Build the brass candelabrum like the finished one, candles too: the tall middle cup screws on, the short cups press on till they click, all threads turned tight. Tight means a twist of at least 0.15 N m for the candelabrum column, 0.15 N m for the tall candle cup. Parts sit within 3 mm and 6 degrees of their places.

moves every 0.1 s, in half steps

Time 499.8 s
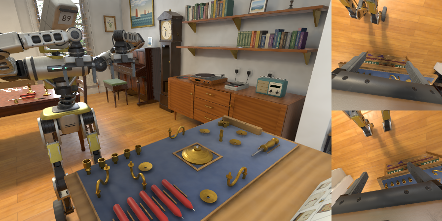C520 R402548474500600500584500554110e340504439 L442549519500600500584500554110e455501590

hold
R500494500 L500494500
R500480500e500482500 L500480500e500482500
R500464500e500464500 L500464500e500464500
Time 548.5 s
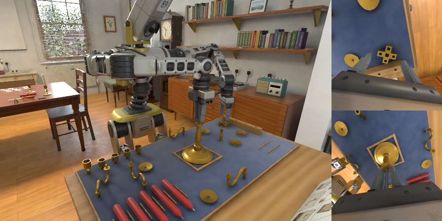C520 R536577430500600500542500409021e468519406 L587607508500600500493500600083e578518571

R500500500500444500479
R500500500500472500500
R500502498500492500500
hold
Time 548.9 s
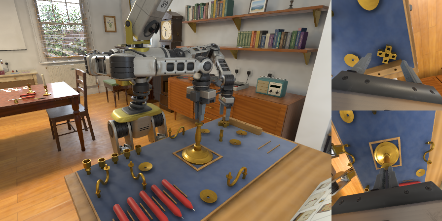C520 R536577430500600500564500423010e468519406 L587607508500600500493500600083e578518571

hold
hold
R500500498500516500500
R500500498500534500500
R500502498500560500500
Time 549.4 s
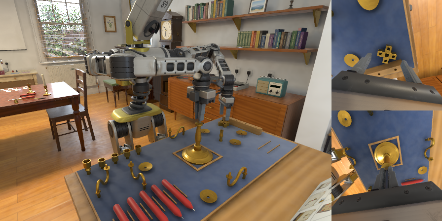C520 R536577430500600500558500419011e468519406 L587607508500600499493500600083e578518571

R500502498500582500500
R500502498500592500500
R500502498500594500500
R500502498500596500500
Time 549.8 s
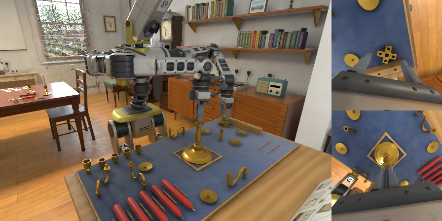C520 R536577430500600500496500400011e468519406 L587607508500600499493501600083e578518571

R500502498500596500500
R500502498500586500500e504490502
R500502498500576500500
R500502498498566500500
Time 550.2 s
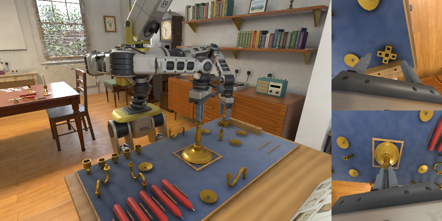C520 R536577430500600501438500421011e468517406 L587607508500600499493501600083e578518571

R500502498498558500500
R500500498500548500500
R500500498500538500500
R500500498500522500500
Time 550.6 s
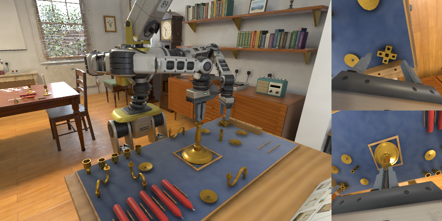C520 R536577430500600501417500444011e468517406 L587607508500600500493500600083e578518571

hold
hold
R500500500500504500515
hold
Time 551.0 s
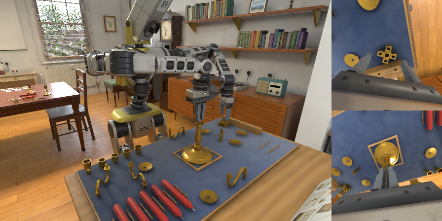C520 R536577430500600501414500449013e468517406 L587607508500600500493500600083e578518571

hold
hold
hold
hold
hold
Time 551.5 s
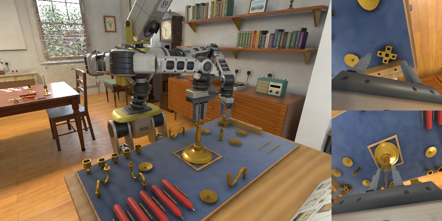C520 R536577430500600501413500450026e468517406 L587607508500600500493500600083e578518571

R500476500 L500520500
R500448500 L502540500
R502428500 L500548502
R502420500 L500544502500500500460
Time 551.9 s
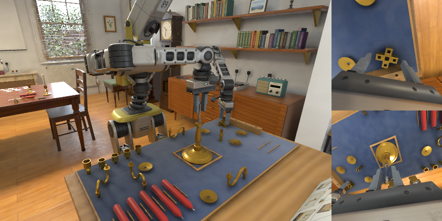C520 R536566430500600500413500450026e467512407 L587615508500600500493500600083e579521570

R500420500 L500526500500500500460
R496430498 L500510500500500498460
R483450486 L500504500500500498490
R467468470 L500504500500500500490
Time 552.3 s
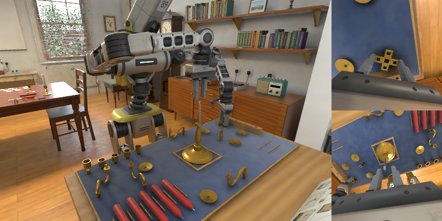C520 R533552428500600500413500450026e466505408 L587617509500600500493500600063e579523569

R445484450 L500504500500500500490
R426494436
R415508429
R413524428
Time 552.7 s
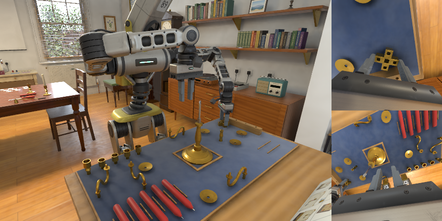C520 R517552415501600500413501450026e450505399 L587617509500600500493500600063e579523569

R415540431500500502500
R419550431
R421554433
R423558434
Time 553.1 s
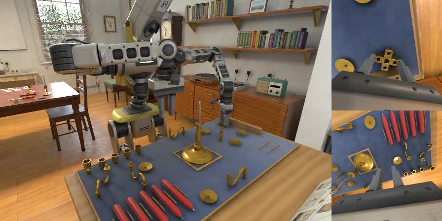C520 R500563400500600500413500450026e431512394 L587617508500600500493500600063e579523569

R423556434
R423554432
R425550434e429522505
R430544438e433516509 L500504500
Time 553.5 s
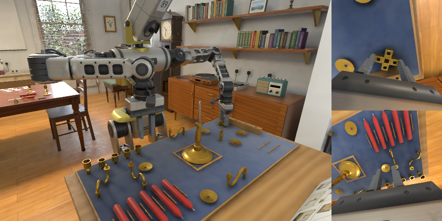C520 R485573388500600501413500450026e414518393 L587617508500600500493500600063e579523569

R445532450e449514509
R462522464e467510507
R482510482
hold
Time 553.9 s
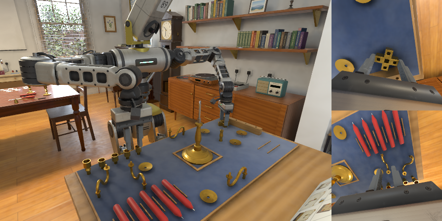C520 R476578380500600500413500450026e406520395 L587617508500600500493500600063e579523569

hold
hold
R500500500
L500496500
L500482500
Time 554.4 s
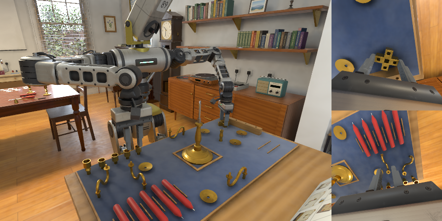C520 R476578380500600500413500450026e406520395 L587617509500600500493500600063e579523569

L497464490500498500500
L489450475500494500500
L475436455500490500500
L467422436500488500500
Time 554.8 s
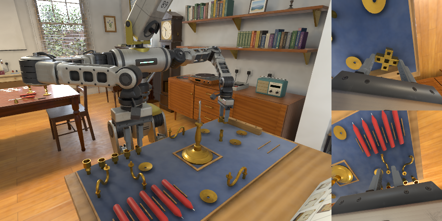C520 R476578380500600500413500450026e406520395 L586609505500600500490500599063e579522569

L460412425500488500500
L456408423500488500500
L454408423500488500500e531548435
L454408423500488500500e531550413
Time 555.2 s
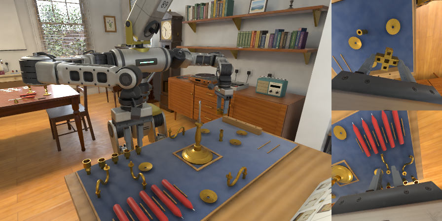C520 R476578380500600500413500450026e406520395 L576588488500600500480500598063e584532559

L454408423500488500500e529546394
L452412425500486502500e525526382
L452412423500484500500e523490380
L448412420500484500500e517454381
